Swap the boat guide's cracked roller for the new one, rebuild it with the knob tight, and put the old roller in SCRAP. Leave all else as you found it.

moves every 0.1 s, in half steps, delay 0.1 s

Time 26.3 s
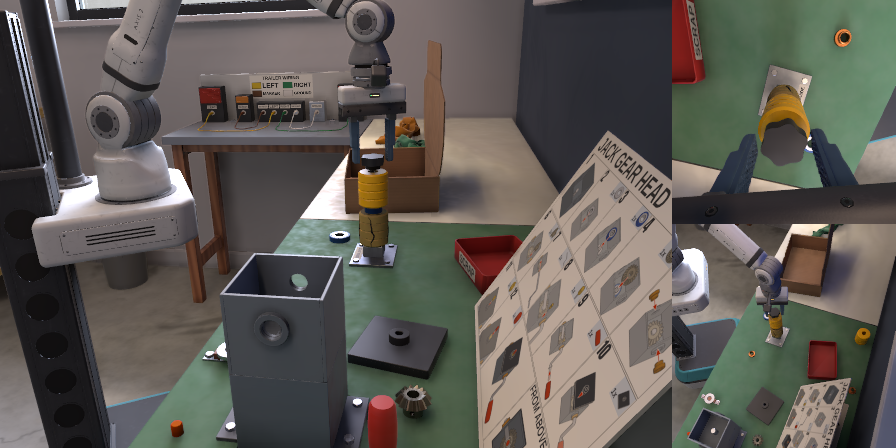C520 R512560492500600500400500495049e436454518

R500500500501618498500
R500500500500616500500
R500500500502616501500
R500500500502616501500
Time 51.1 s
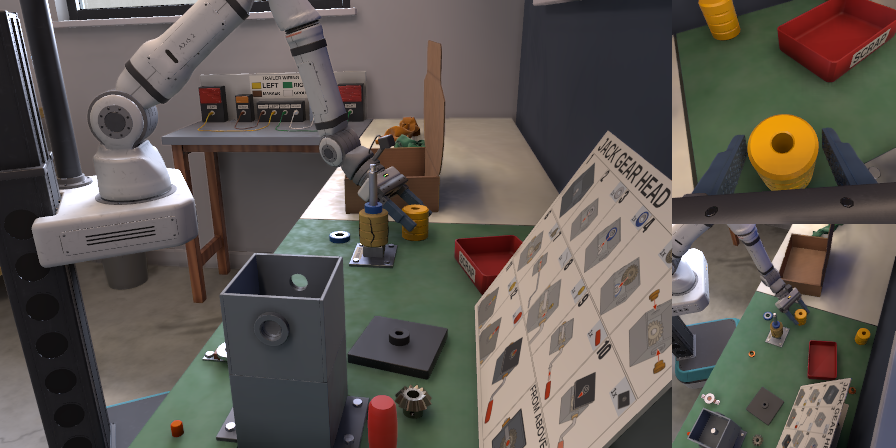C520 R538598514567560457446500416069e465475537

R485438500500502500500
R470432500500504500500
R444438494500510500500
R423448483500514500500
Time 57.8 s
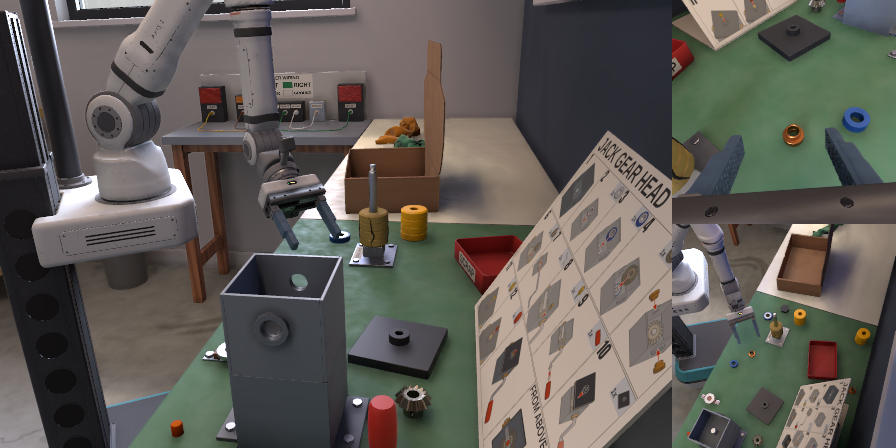C520 R487590477543558431415500447074e450463518

R555476601500476500500
R568480576501476498500
R580488542499476497500
R580506501498482499500
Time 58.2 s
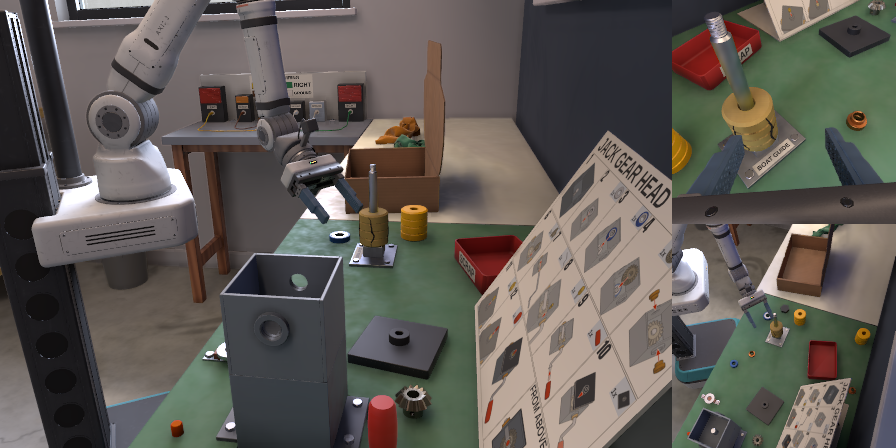C520 R500585495555557439426500433074e448460531

R572522474500490500500
R553530468
R532526476500498500500
R514514488
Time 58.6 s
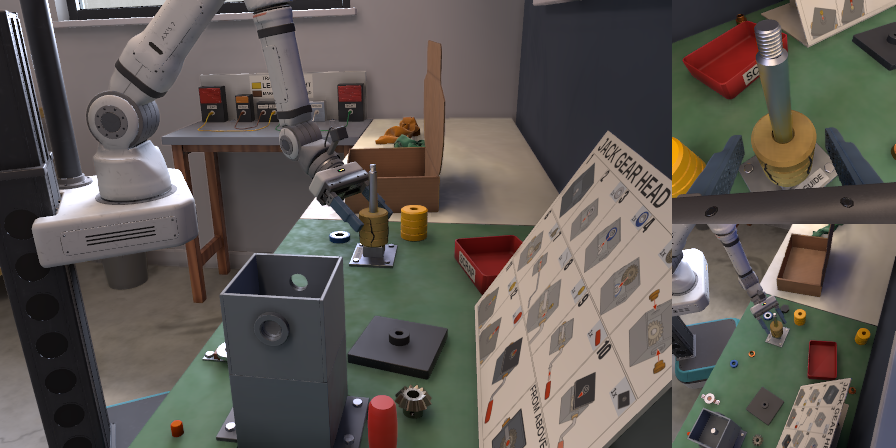C520 R513590491559557443430500429074e454465527

R502504494
hold
R498500499501500498460
R500500500500500500460
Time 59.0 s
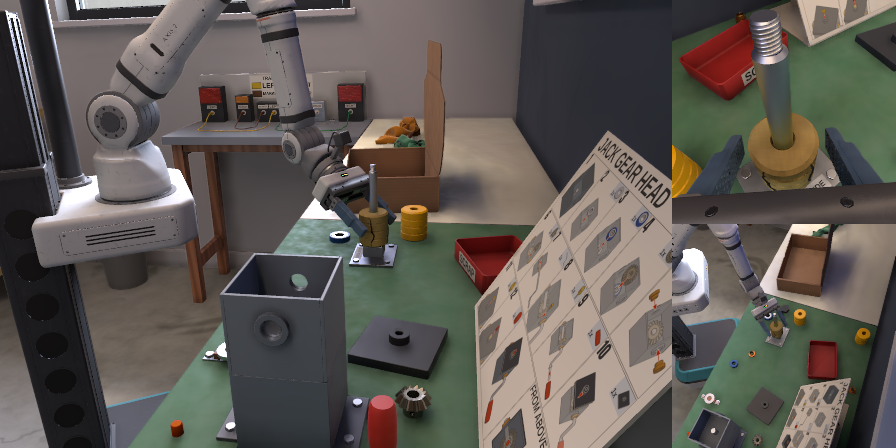C520 R514591490559557443430500428074e456467526

R500500500500500500460
R502500501500500500460
R500500500500500500460
R500500500500500500490
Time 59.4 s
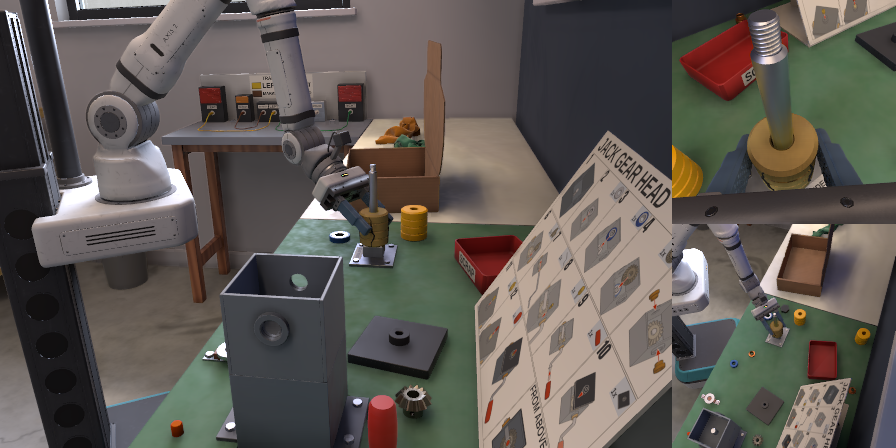C520 R514591490559557443430500428054e456467526

R500500500500500500490
R500500500500500500490
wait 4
R500490500
R500476500
R500452500
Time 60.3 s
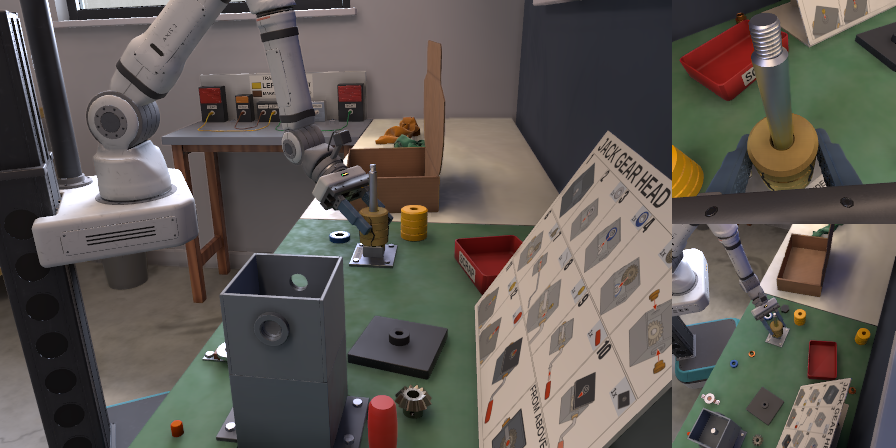C520 R514590490559557443430500428053e456467526

R500432500
R500420500
R498414499
R497414501
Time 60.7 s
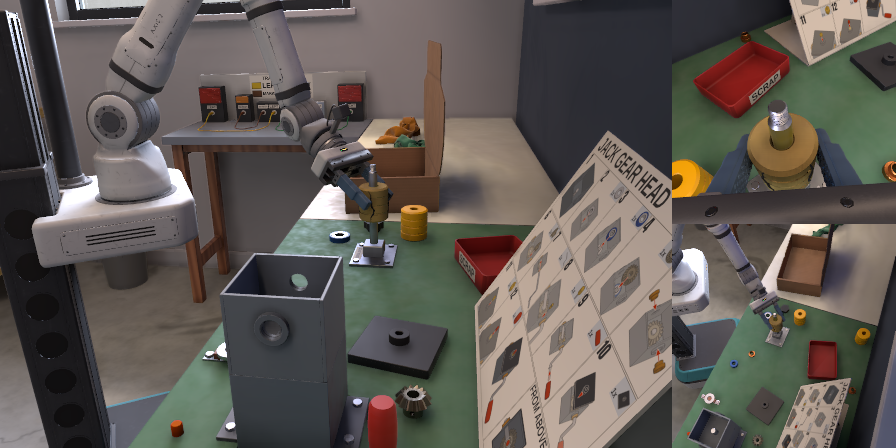C520 R515577490559557443430500428053e445458527

R497416501
R500416500
R500416500
R505424498
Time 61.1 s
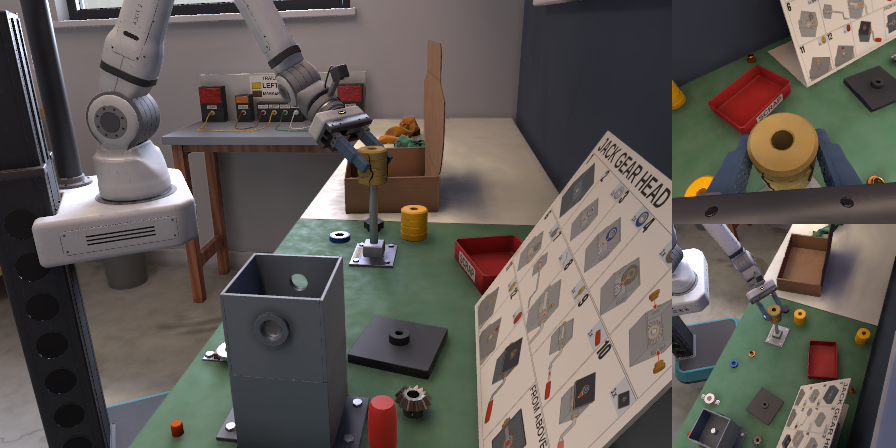C520 R514559490559557443430500428053e429449529

R513438495
R536472487500502500500
R559506479500504500500
R579536472498506499500
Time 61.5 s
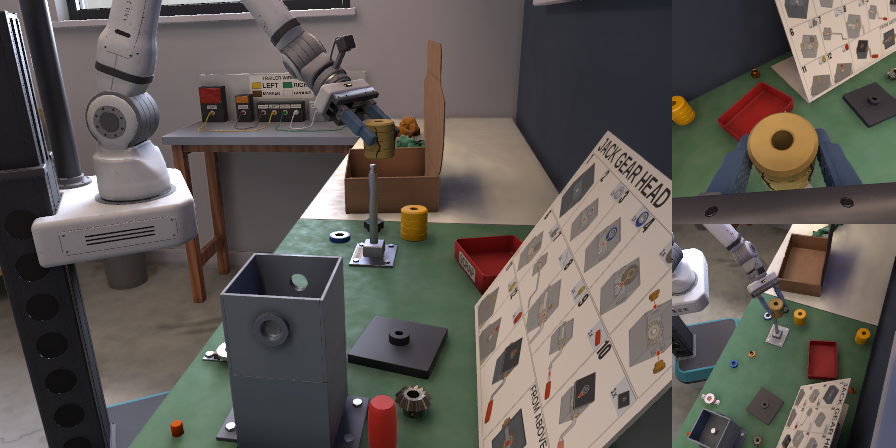C520 R519550488559557443430500429053e421446529

R587546469498506499500
R587550469500506500500
R587552467500508500500
R587556469
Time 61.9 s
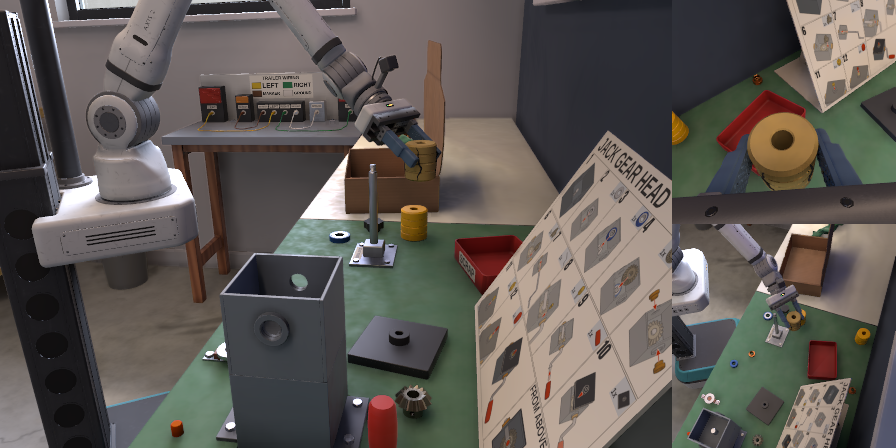C520 R537560482555557440427500432053e440455526

R586558471499506497500
R581560471499506497500
R576562473500506500500
R563554479500506500500
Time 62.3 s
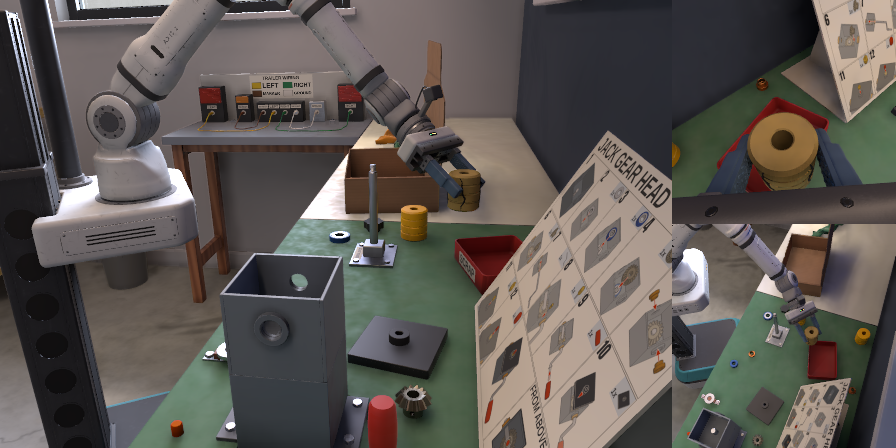C520 R554573476553557437423500436053e458469523

R545540486
R522520494
hold
hold
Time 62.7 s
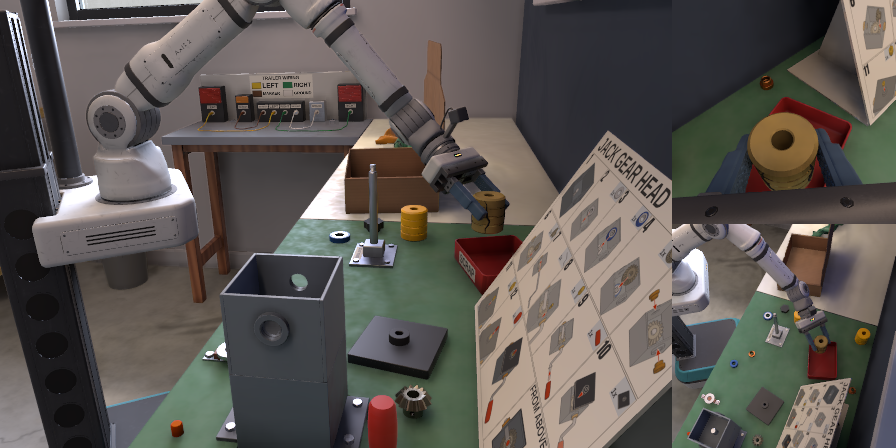C520 R563580473551557436422500437053e467480521

hold
hold
hold
R502504494
R506512490500496500500
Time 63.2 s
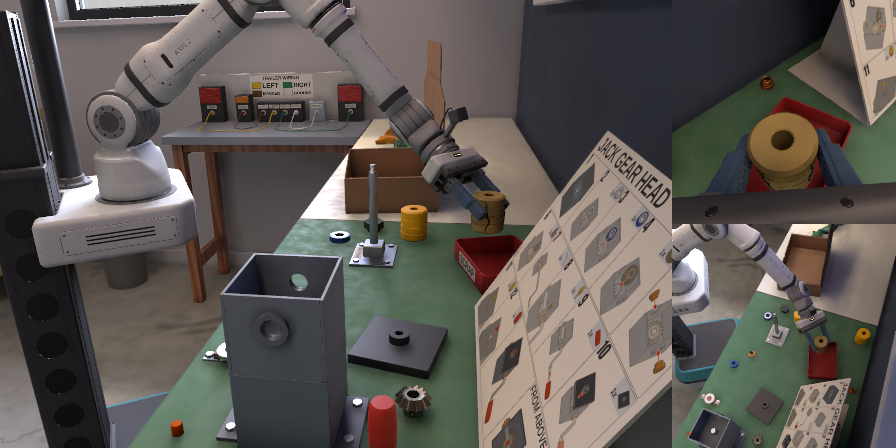C520 R562580473551557436422500437053e467480521

R515526480500490500500
R518536473500488500500
R517548475500488500500
R513552484498492499500
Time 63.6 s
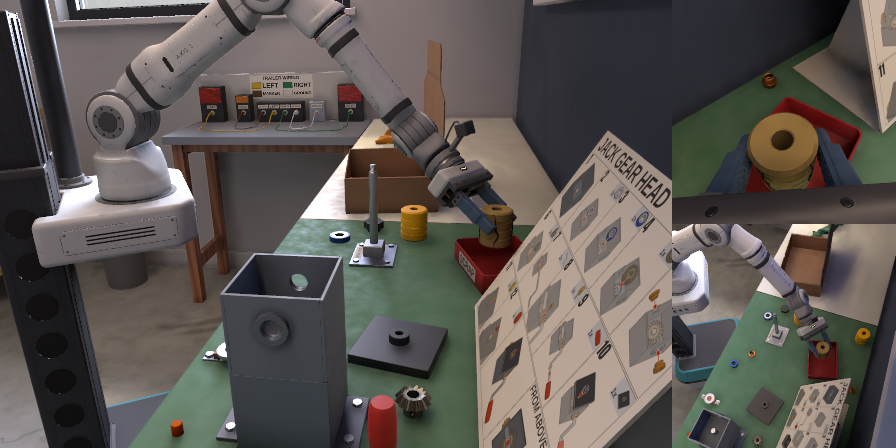C520 R566586468555557439426500433053e470484517

R506548492
R501540498501498498500
R498526499
R497514501
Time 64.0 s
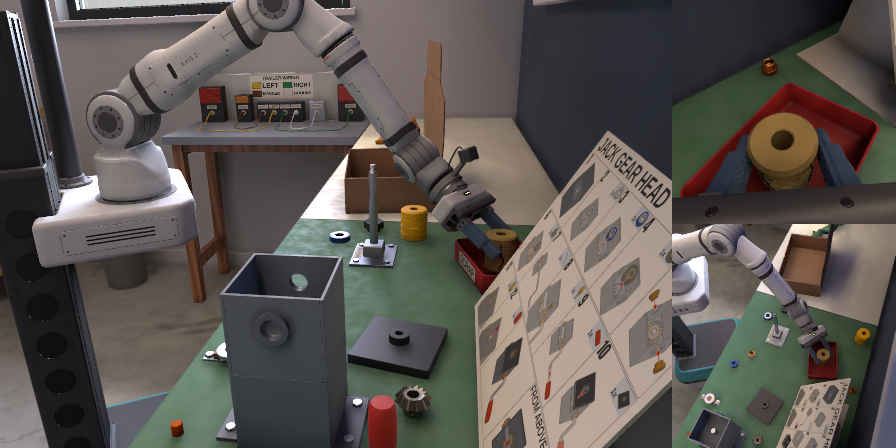C520 R567596467558557441428500430053e474491514

R499504502
R499500502
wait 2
R500500500500500500515
R500498500
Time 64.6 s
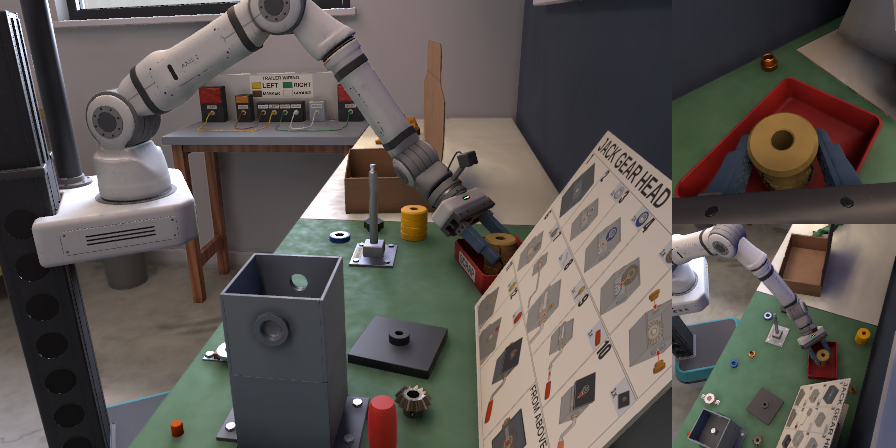C520 R567598467558557441428500430053e475492514

hold
hold
hold
hold
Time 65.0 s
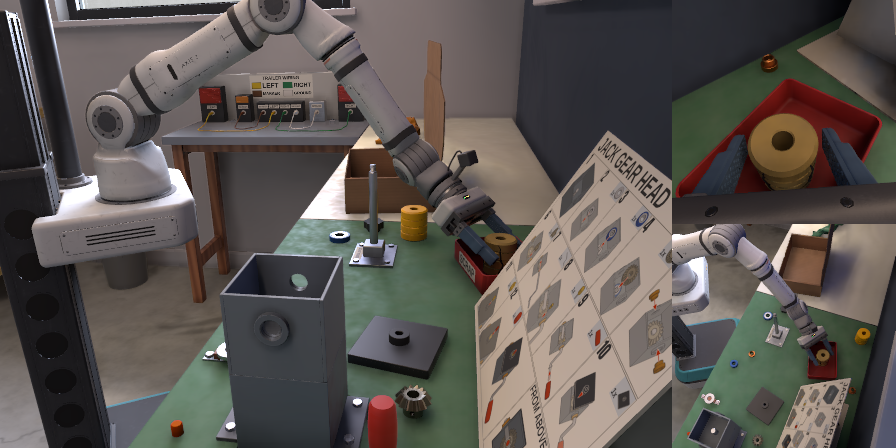C520 R567597467558557441428500430068e475492514

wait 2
R500484500
R500466500500500500508
R501440503499498502500
R507426509499494502500
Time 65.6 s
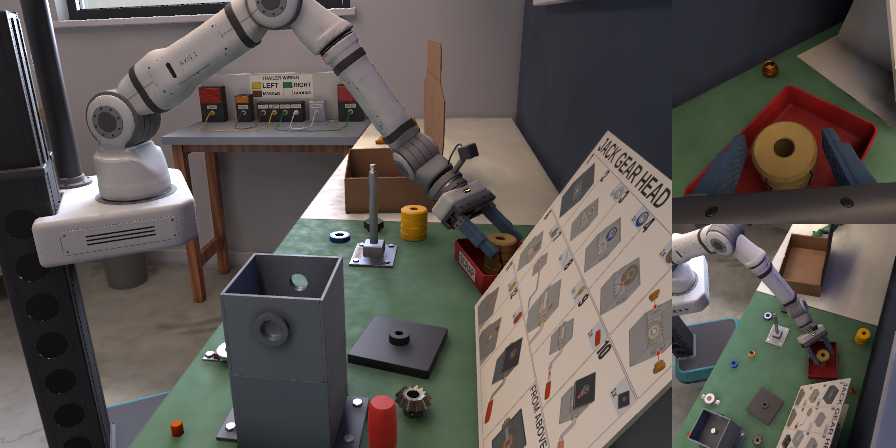C520 R567593467558557441428500430069e473490514

R530436528501486503500
R552464548504476506500
R568492561504472506500
R571506564504472506500
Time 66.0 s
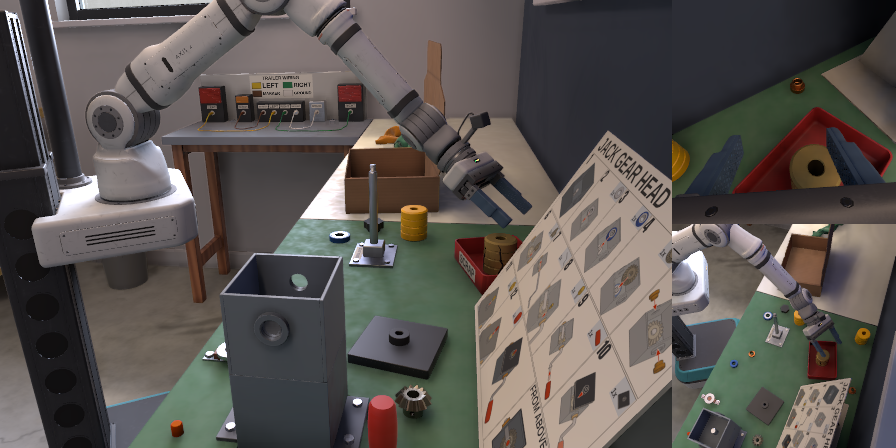C520 R574582474562560450438499422076e470484517

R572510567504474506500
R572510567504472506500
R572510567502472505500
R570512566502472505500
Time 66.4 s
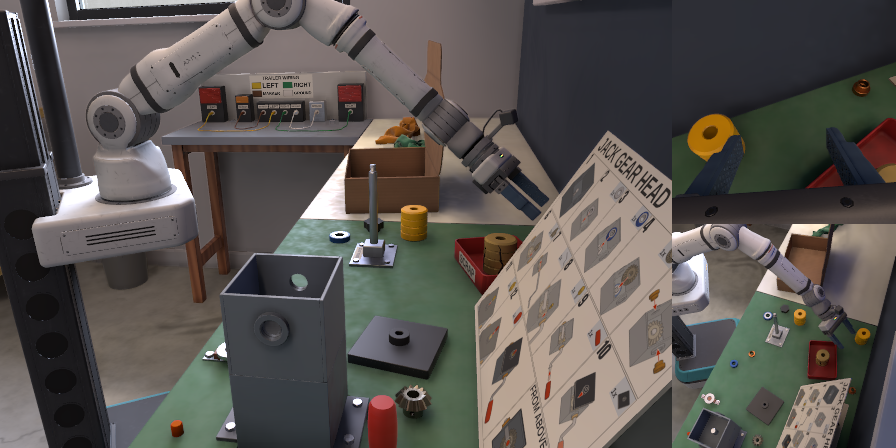C520 R589585488568564464454499411076e474490520

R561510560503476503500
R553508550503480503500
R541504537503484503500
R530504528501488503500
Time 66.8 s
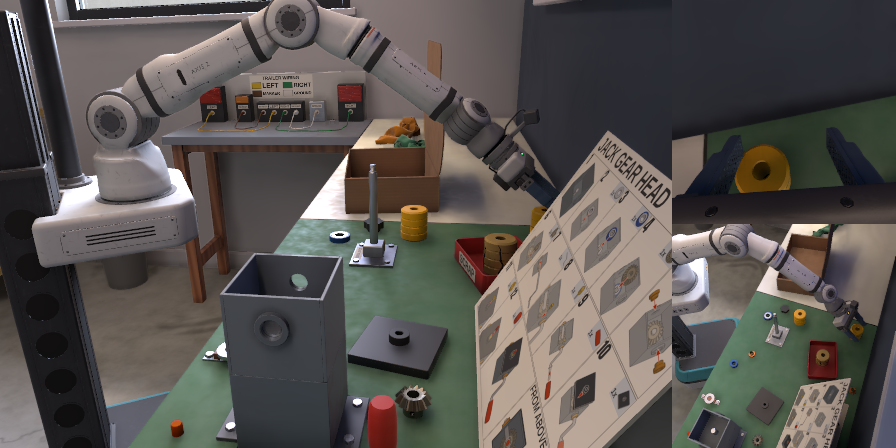C520 R601587499571566476468500405076e479499522

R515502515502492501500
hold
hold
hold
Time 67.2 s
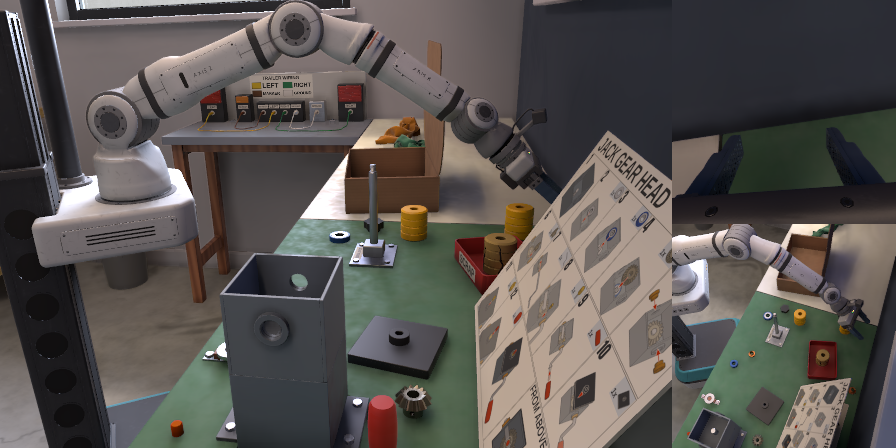C520 R604587502572567480473500404076e481502523

R499500502
R495500502
R490498504
R480496507499498497500
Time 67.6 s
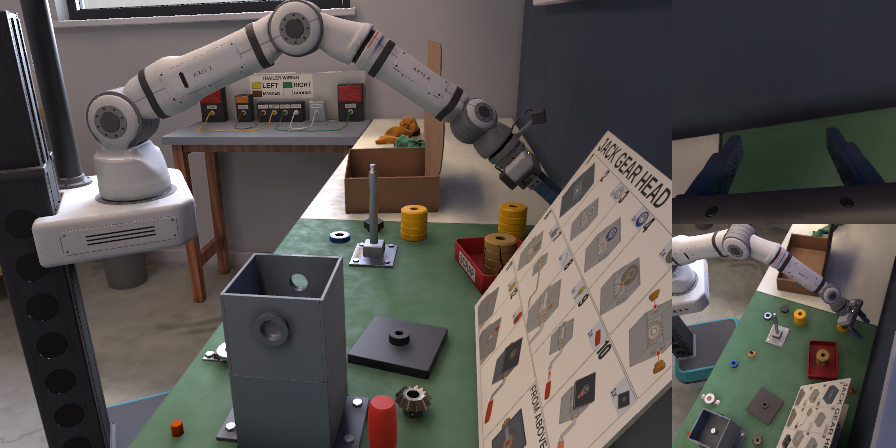C520 R604587503572567480473500404076e481502523

R472496510497498497500
R468498510499498497500
R469496511500498496500
R469498511500498496500
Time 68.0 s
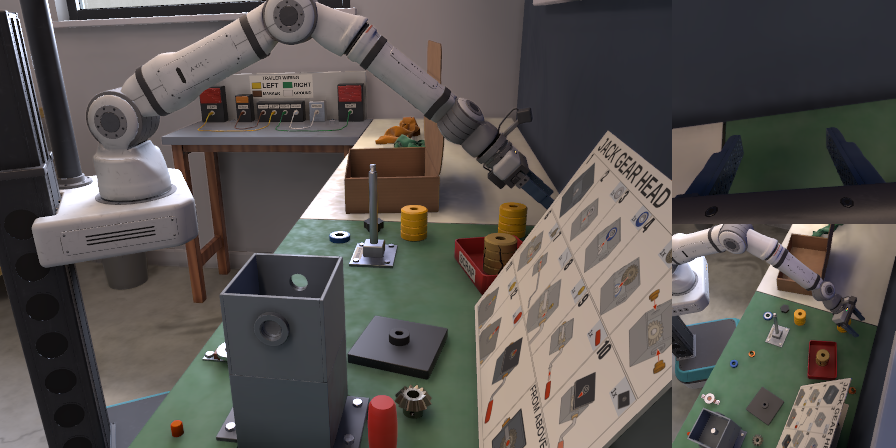C520 R598586504573565480474500403076e479497524

R469496513500496496500
R469498513
R467496512499498497500
R467498512500498496500
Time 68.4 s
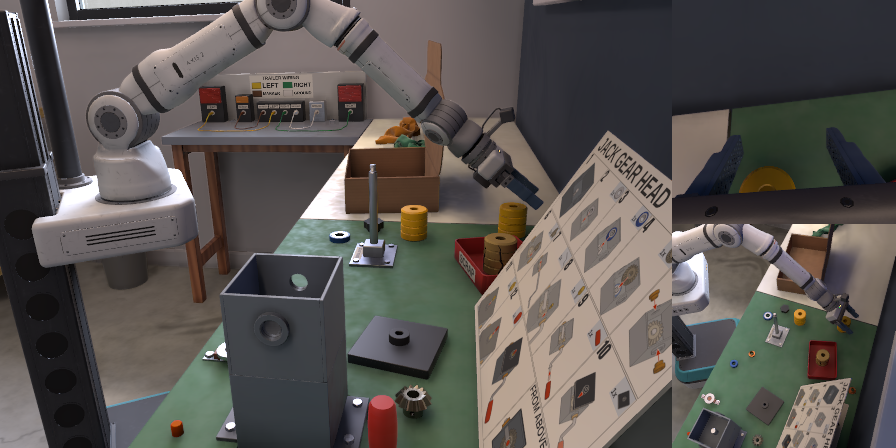C520 R592586507575563482476500403076e475491524

R469496513500496496500
R471498512499496497500
R479498509499498497500
R488500504
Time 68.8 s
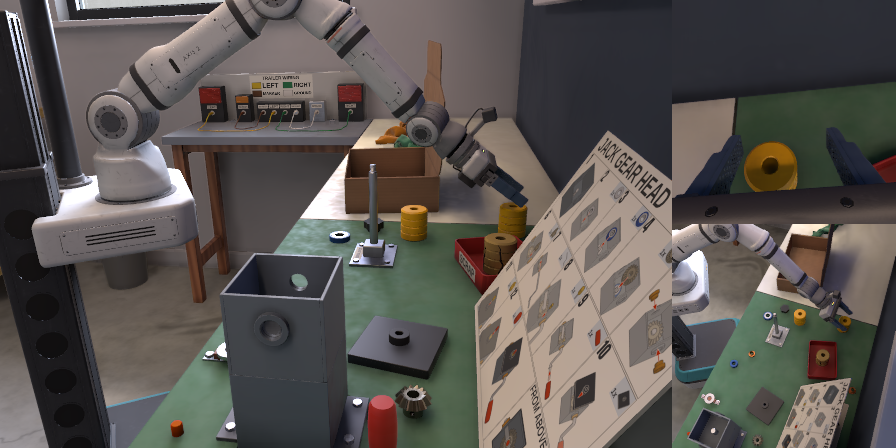C520 R586585509577561483478500402076e472486525

hold
hold
hold
R505510509500498500500
R510522517
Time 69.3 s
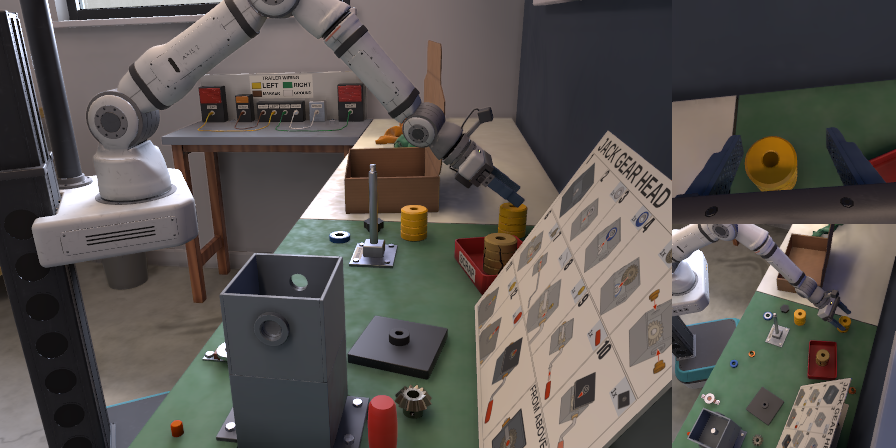C520 R585585510577561483478500402076e472485525

R511540520500496500500
R509552515
R504550506
R501540503
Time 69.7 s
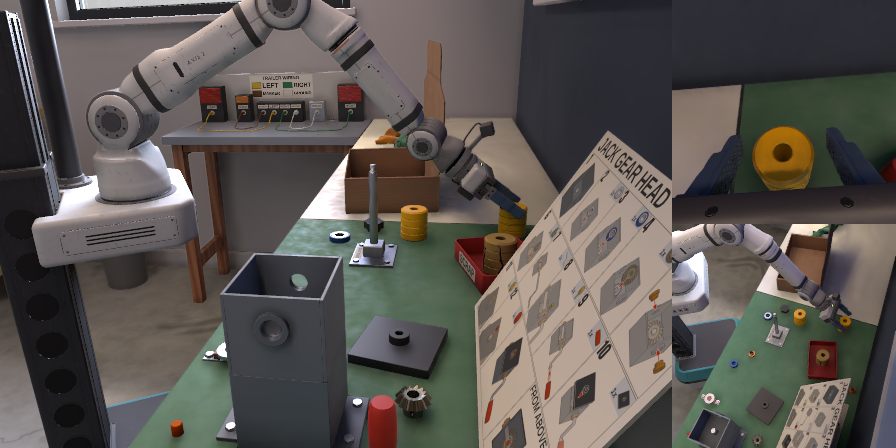C520 R587594513578561484480500402076e475490527

R499522502
hold
hold
R500498500500500500460
R501500498500500500460
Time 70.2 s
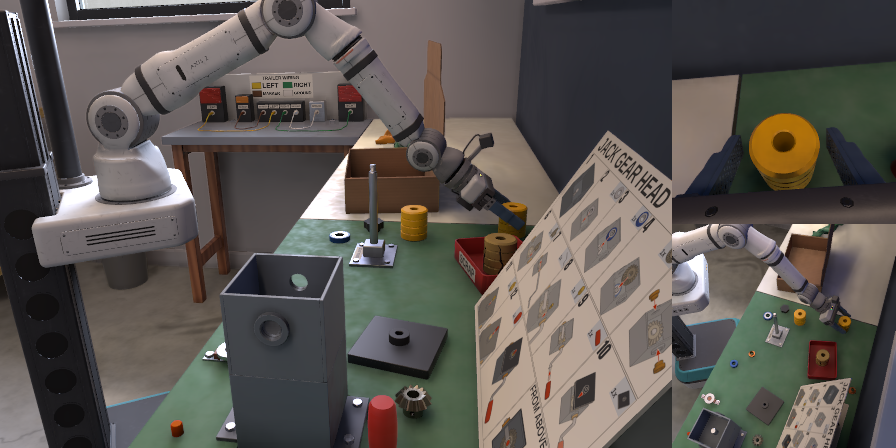C520 R587598513578561484480500402076e477494527

R501500498500500500460
R498502499500500500460
R498500499500500500460
R500500500500500500460
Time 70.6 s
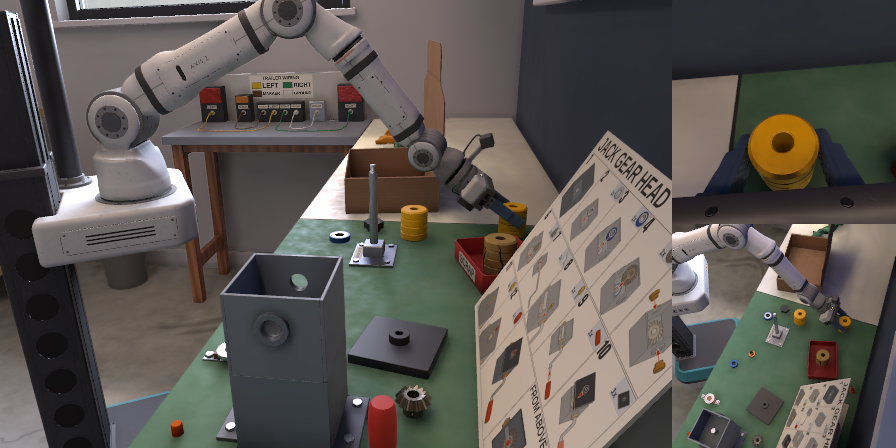C520 R587598513578561484480500402054e478494527

R500500500500500500490
R500500500500500500490
R500500500500500500490
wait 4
R497474497
R489446491500502500500
R465424479500508500500
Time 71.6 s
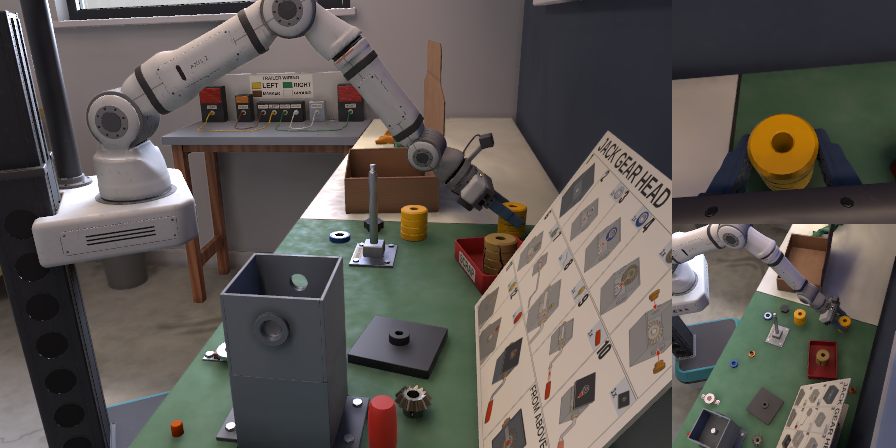C520 R587598513578561484480500402053e477493527

R436426471500514500500
R421430467500518500500
R413432464500520500500
R411432463500520500500
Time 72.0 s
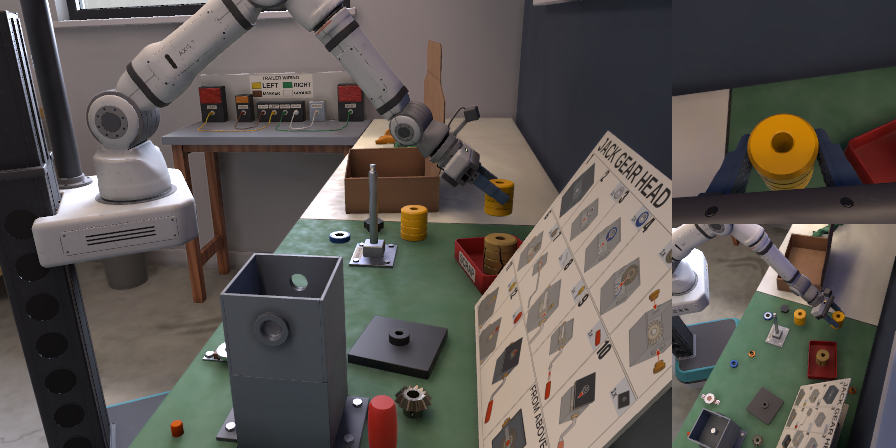C520 R576583508576561478472500404053e467479526

R410432462500520500500
R410434462500520500500
R410434462500522500500
R411434463500522500500
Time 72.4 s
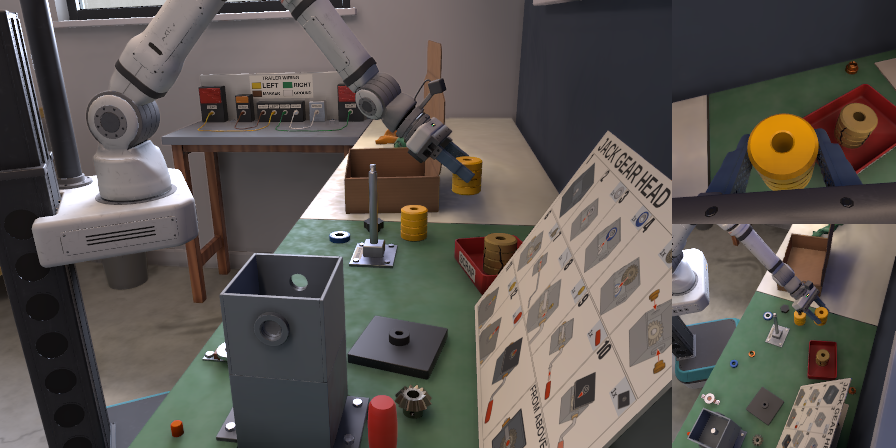C520 R558569500573561468459500409053e453464526

R411434465498520499500
R407438468497520501500
R404446471499522502500
R398460479500524500500
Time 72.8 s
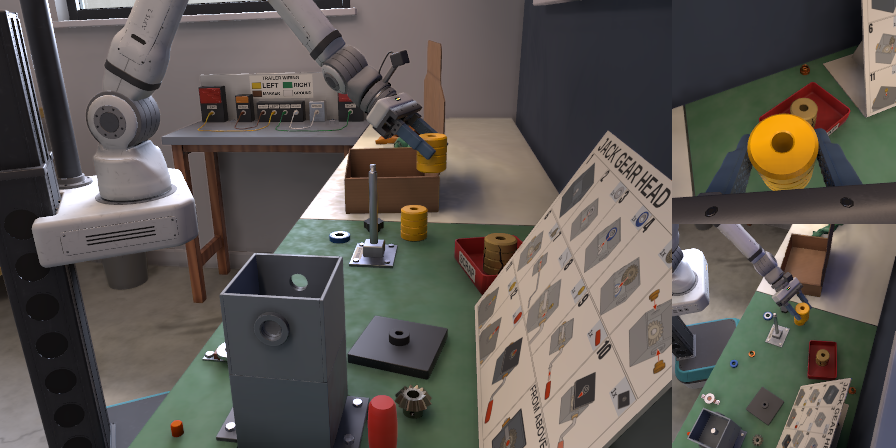C520 R539556493567561457447500415053e436453527

R395474486500524500500
R409488494500522500500
R431496499500518500500
R462500502
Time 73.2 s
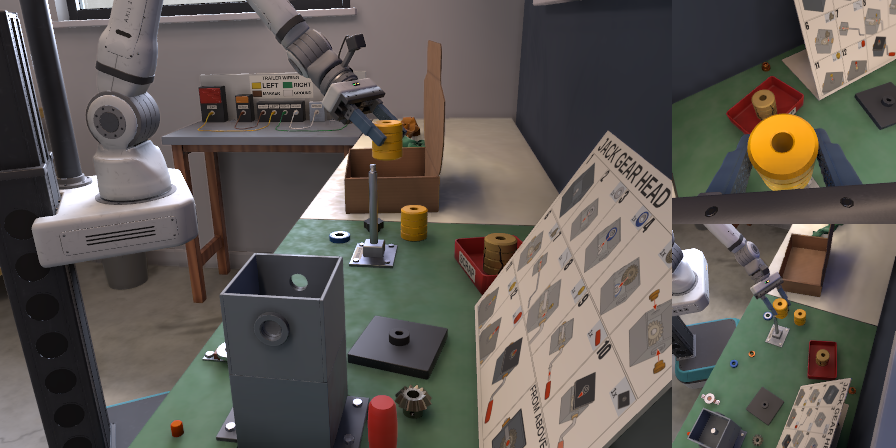C520 R519550490560561447434500425053e421446529

R487500501
hold
hold
R500510500
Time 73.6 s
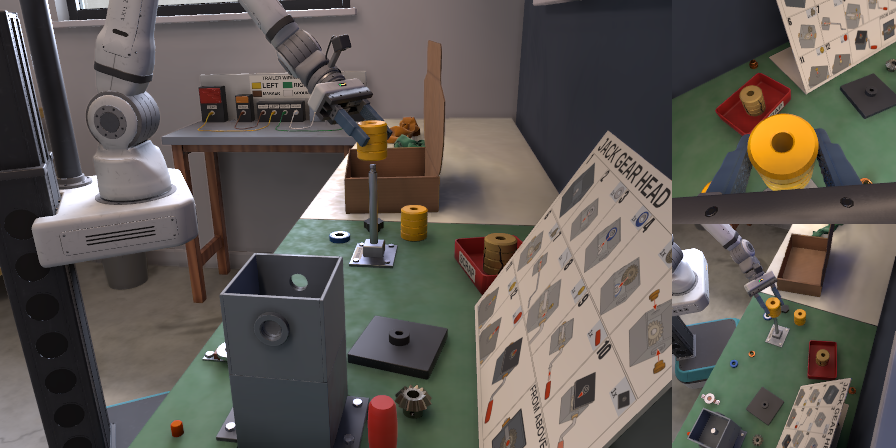C520 R514550490557561445431500428053e418445529

R500520500
R500530500
R500534500
R499548502
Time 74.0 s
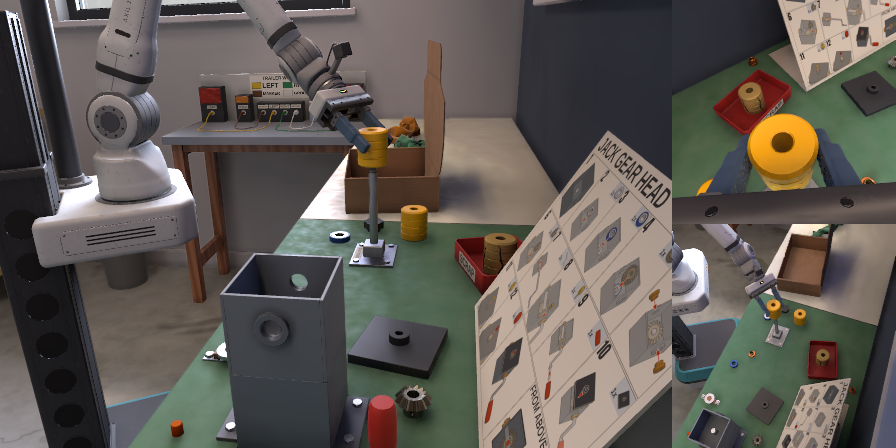C520 R515554490557561445431500428053e421446529

R502560501
R502574501
R499580502
R499584502
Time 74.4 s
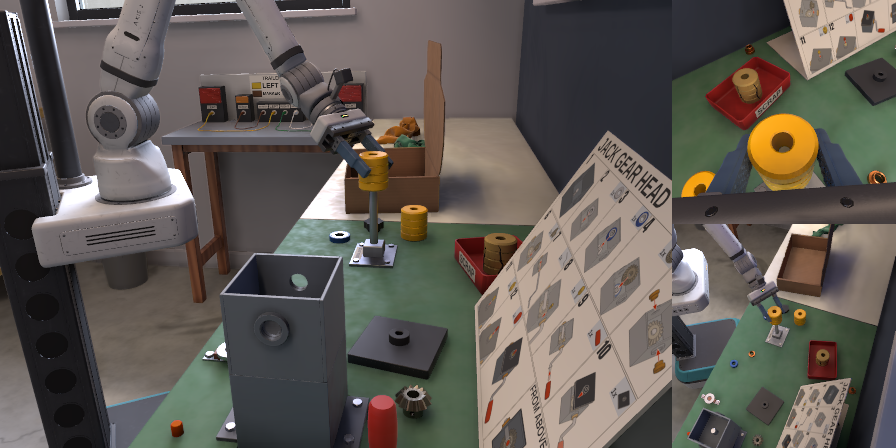C520 R515566490557561445431500428053e432451528

R500584500
R500580500
R500572500
R500552500
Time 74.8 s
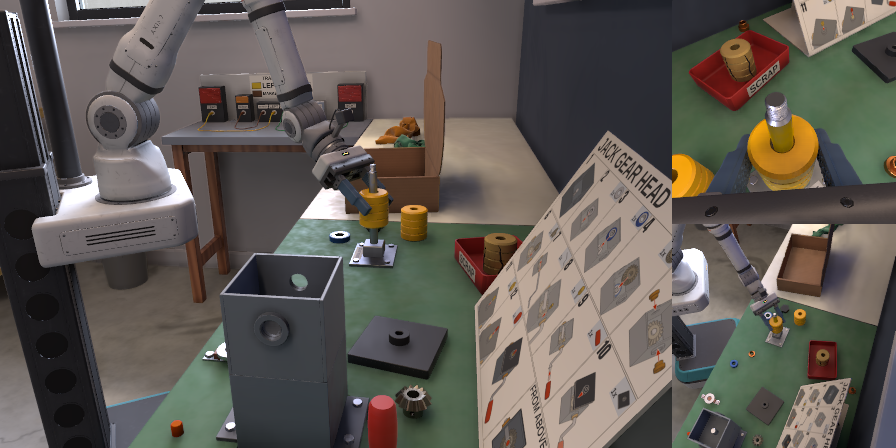C520 R514584490557561445431500428053e448460526

R500532500
R500512500
hold
hold
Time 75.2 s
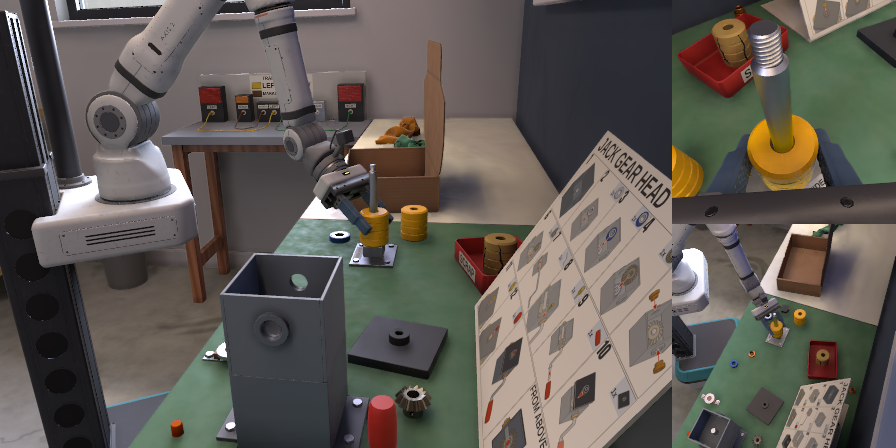C520 R514591490557560445431500428053e455466525

R500502500502500501515
R500500500
R500498500
hold
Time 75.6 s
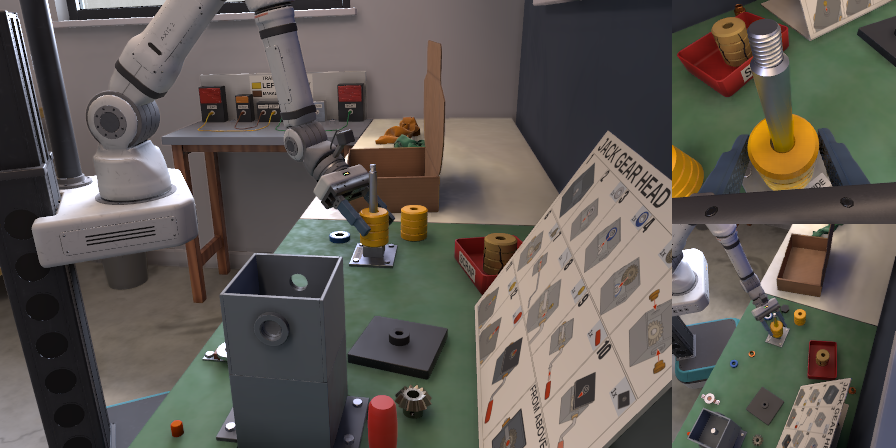C520 R515591490557561445431500428066e455466525

hold
hold
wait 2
R488488512
R475474522500500500486
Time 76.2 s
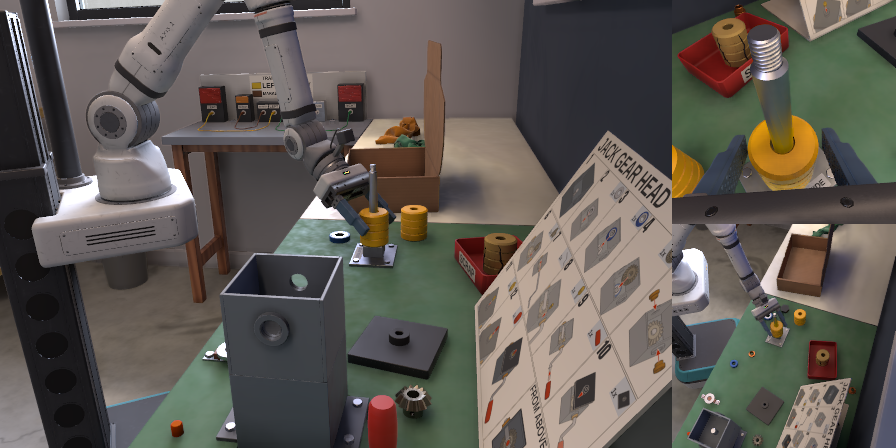C520 R514591490557561445431500428068e454465525

R459454524500504500500
R449442513500508500500
R444438483500514500500
R441442449500518500500
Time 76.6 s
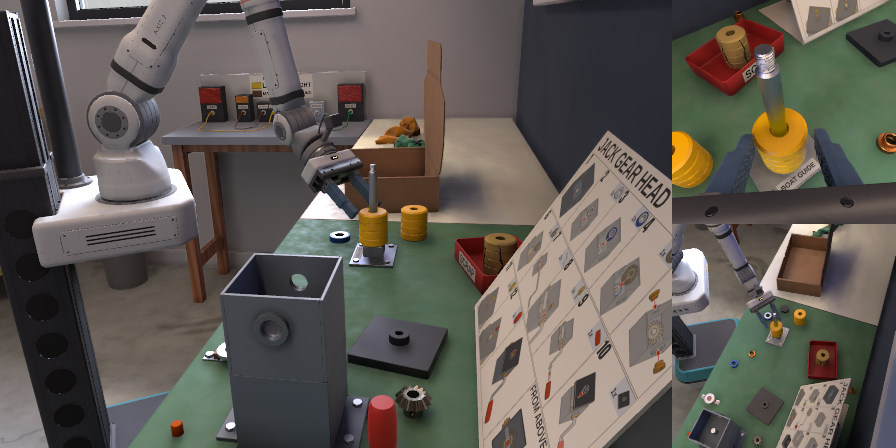C520 R507582494556561444429500430054e445458529

R441466428498522499500
R437492422498524499500
R436522419500524500500
R435542416500524500500
